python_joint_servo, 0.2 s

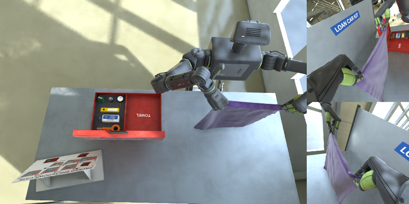R joints 102 46 -45 99 107 -96 29, 396 -147 1312, -9 26 -96, 76 64 10, 0, tips 15 36 123, 17 51 125, 6 45 63, -10 43 56, -22 42 51. L joints 127 57 -80 98 123 -82 18, 395 174 1310, -10 -24 -97, -76 64 -9, 0, tips 16 -38 125, 16 -54 126, 7 -45 63, -10 -43 56, -22 -42 51. Torso joints 432. Base. Camera 812 -476 2278, -40 0 -92, -3 100 2
right.servo_j([1.789, 0.803, -0.778, 1.732, 1.872, -1.674, 0.504])
right.gripper.move(0.000)
right.move_thumb(0.015, 0.036, 0.123)
right.move_index(0.017, 0.051, 0.125)
right.move_middle(0.006, 0.045, 0.063)
right.move_ring(-0.010, 0.043, 0.056)
right.move_little(-0.022, 0.042, 0.051)
left.servo_j([2.219, 0.995, -1.399, 1.713, 2.152, -1.424, 0.310])
left.gripper.move(0.000)
left.move_thumb(0.016, -0.038, 0.125)
left.move_index(0.016, -0.054, 0.126)
left.move_middle(0.007, -0.045, 0.063)
left.move_ring(-0.010, -0.043, 0.056)
left.move_little(-0.022, -0.042, 0.051)
torso.move(0.432)
base.move(0.000, 0.000, 0.000)

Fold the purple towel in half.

right.servo_j([1.746, 0.799, -0.799, 1.726, 1.818, -1.643, 0.471])
right.gripper.move(0.001)
right.move_thumb(0.019, 0.067, 0.108)
right.move_index(0.024, 0.017, 0.105)
right.move_middle(0.006, 0.045, 0.062)
right.move_ring(-0.010, 0.042, 0.056)
left.servo_j([2.173, 0.986, -1.416, 1.707, 2.106, -1.387, 0.292])
left.move_thumb(0.020, -0.076, 0.106)
left.move_index(0.024, -0.018, 0.105)
left.move_little(-0.021, -0.041, 0.052)
